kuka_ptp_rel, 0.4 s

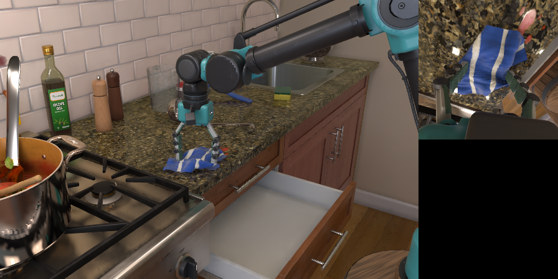R joints -29 23 115 0 90 80, 764 268 924, 0 0 -100, -78 -63 0, 91. Camera -126 761 1414, 79 -47 -39, -51 -86 0

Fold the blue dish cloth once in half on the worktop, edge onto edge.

PTP_REL {A1 -0.69, A2 -3.33, A3 1.56, A4 0.32, A5 0.05, A6 13.26}
GRIP(90.4)
